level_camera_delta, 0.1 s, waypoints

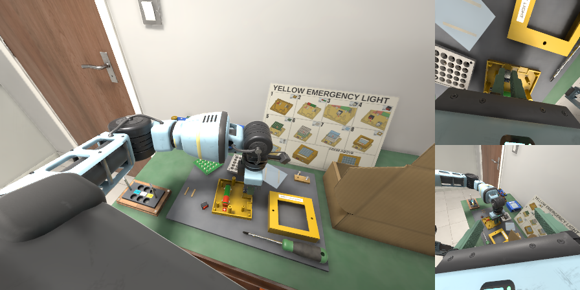R 312 68 116, -56 35 75, 63 -41 66, 110. L 110 474 327, 5 100 0, -18 1 -98, 13. Base. Camera 1417, 0 66 75, 100 0 0

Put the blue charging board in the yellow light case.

R500500500500500500500 L500504500500500500498 B500500500
